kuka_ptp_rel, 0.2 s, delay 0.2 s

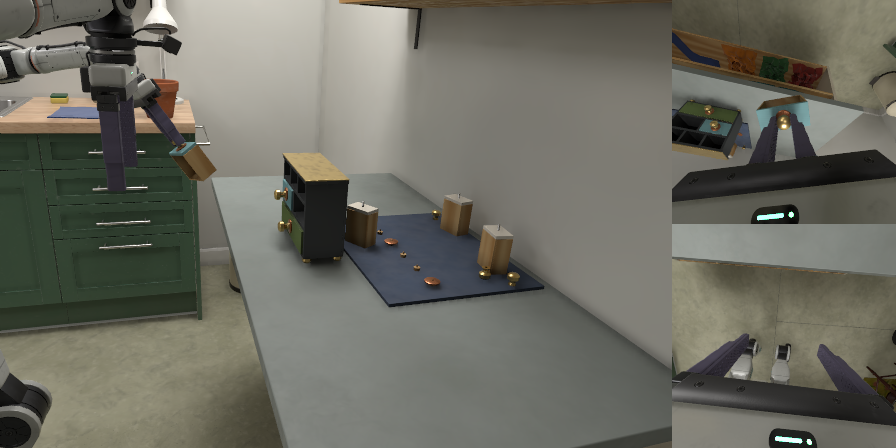R joints 116 28 -93 96 -66 96 -111, 430 -96 260, 0 0 -100, 0 -100 0, 128. L joints 101 91 -91 119 76 -70 55, 479 442 192, 56 4 -82, -36 91 -20, 23. Torso joints 329. Base. Camera 569 -952 497, 23 90 -36, 97 -22 6

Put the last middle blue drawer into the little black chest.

L: PTP_REL {A1 -2.44, A2 -2.19, A3 -0.88, A4 4.51, A5 -9.07, A6 2.40, A7 -8.12}
L: GRIP(12.2)
